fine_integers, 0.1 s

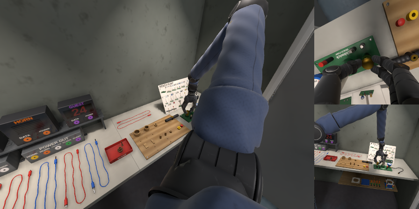R 311 -955 68, 0 -1 -100, 75 66 0, 23, tips 0 -23 176, 15 23 178, -15 22 177. Base. Head -57 33. Camera 100 -86 702, 45 -70 -55, -84 -54 0
31114,-95550,6789,12891,28545,-150,2270,0,-2270,17578,1517,2298,17772,-1517,2201,17722,0,0,0,-10009,5788

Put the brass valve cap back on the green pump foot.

31134,-95827,6795,12903,28556,-129,808,0,-953,17089,1517,1122,17384,-1517,1250,17423,3,5,-3,-10006,5789
